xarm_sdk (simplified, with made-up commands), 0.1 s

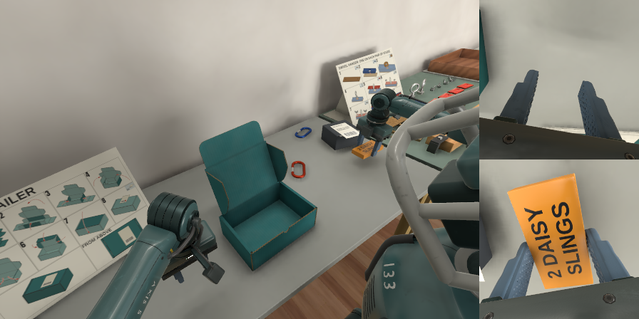R 459 -511 63, 7 -1 -100, -99 13 -7, 56. L 396 268 151, 18 -1 -98, 5 100 0, 45. Base. Camera 81 313 633, 69 -43 -59, -59 -80 -10
right.set_servo_cartesian([459.4, -511.5, 62.8, -175.7, -0.2, -97.3])
right.set_gripper_position(432)
left.set_servo_cartesian([396.1, 268.2, 151.1, 179.8, 10.2, 177.1])
left.set_gripper_position(345)
base.move(0.0, 0.0, 0.0)

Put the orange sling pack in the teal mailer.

right.set_servo_cartesian([453.8, -462.2, 74.0, -176.4, 0.2, -106.2])
right.set_gripper_position(404)
left.set_servo_cartesian([396.0, 268.2, 151.0, 179.9, 10.3, 177.0])
base.move(-0.1, 0.0, 0.0)
